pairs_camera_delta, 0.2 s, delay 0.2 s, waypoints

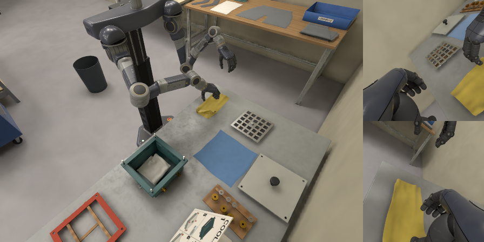R 174 -149 1192, 9 63 77, 90 -38 21, 54, tips 15 12 125, 21 81 125, 4 81 126, -13 82 121, -28 84 109. L 290 -342 1233, 15 74 66, -57 -48 67, 55, tips 15 -12 124, 21 -81 126, 4 -81 126, -13 -82 122, -28 -85 109. Base. Camera 916, -5 -65 -76

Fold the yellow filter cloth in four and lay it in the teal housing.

R: position x=+16 y=-3 z=+9 rotation rx=-0.9 ry=-6.3 rz=-5.8 grip=+1 thumb thumb_x=+0 thumb_y=+0 thumb_z=+0 index index_x=+0 index_y=+0 index_z=+1 middle middle_x=+0 middle_y=+0 middle_z=+0 ring ring_x=+0 ring_y=+0 ring_z=+0 little little_x=+0 little_y=-1 little_z=+0 | L: position x=+10 y=-13 z=-5 rotation rx=-0.5 ry=+0.4 rz=+0.1 grip=+1 thumb thumb_x=+0 thumb_y=+0 thumb_z=+0 index index_x=+0 index_y=+0 index_z=+0 middle middle_x=+0 middle_y=+0 middle_z=+0 ring ring_x=+0 ring_y=+0 ring_z=+0 little little_x=+0 little_y=+0 little_z=+0 | base forward=+0 left=+0 turn_left=+0.0
